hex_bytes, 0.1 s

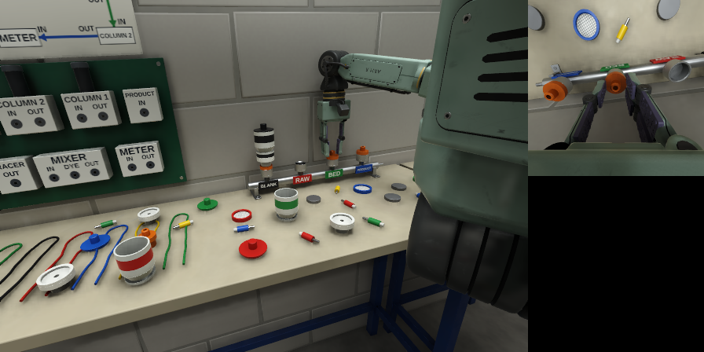R 202 207 748, 0 100 0, -99 0 -11, 32. Base. Camera 316, -2 35 93, 100 7 0

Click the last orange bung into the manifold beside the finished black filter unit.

80B7FE78A800800800BBA800800800
